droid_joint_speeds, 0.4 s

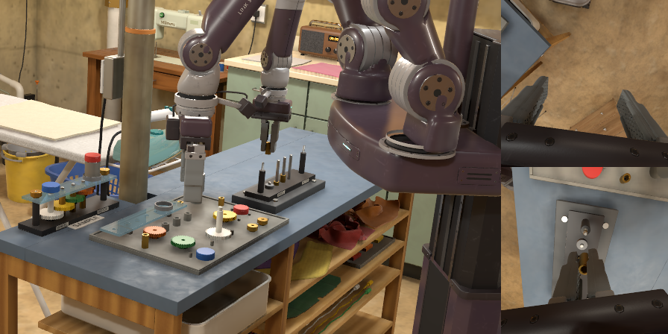R joints 68 35 30 100 2 16 39, 196 -511 152, 0 2 -100, 95 -31 -1, 13. L joints 1 28 13 106 0 34 -1, 444 192 275, 0 0 -100, 0 100 0, 94. Torso joints 890. Base. Camera 551 1513 712, -15 -95 -29, -99 13 8

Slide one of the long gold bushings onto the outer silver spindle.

[0.50, 0.28, -0.22, -0.45, 0.02, 0.38, 0.08, 1.00, 0.00, 0.00, 0.00, 0.00, 0.00, 0.00, 0.00, 0.00, 0.000, 0.000, 0.000, 0.000]
